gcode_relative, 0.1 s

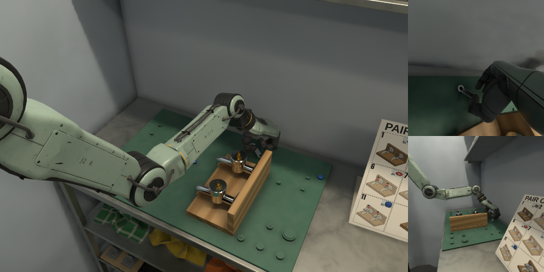R 751 -36 34, 0 0 -100, 87 -50 0, 7, tips 23 38 128, 24 75 130, 8 53 89, -13 48 80. Base. Camera 7 -443 841, 56 49 -66, 64 -77 -3

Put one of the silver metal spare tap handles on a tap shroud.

G91 G1 X0.0 Y-0.2 Z-5.9 A0.0 B-0.2 C0.1 S6.7
